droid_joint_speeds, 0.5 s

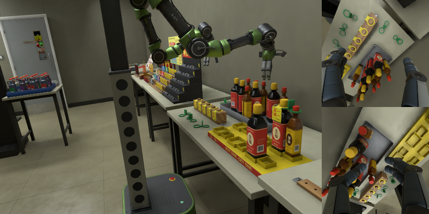R joints 10 26 77 31 -79 127, 656 -263 292, -1 -2 -100, -73 -69 2, 42, tips 0 -30 145, 12 29 147, -12 29 147. L joints -17 8 113 -31 -94 -136, 517 155 352, 0 -1 -100, 80 60 0, 126, tips 0 75 145, 12 -74 147, -12 -74 147. Torso joints 816. Base. Camera -122 -1335 536, 16 95 -29, 98 -19 -10

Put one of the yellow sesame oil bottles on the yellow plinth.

[-0.03, -0.06, 0.15, -0.03, -0.04, 0.06, 0.67, 0.000, 0.000, 0.000, 0.000, 0.000, 0.000, 0.000, 0.000, 0.000, 0.04, -0.06, 0.09, 0.03, 0.00, -0.03, 0.00, 0.000, 0.000, 0.000, 0.000, 0.000, 0.000, 0.000, 0.000, 0.000, 0.000, 0.112, -0.146, 0.126]
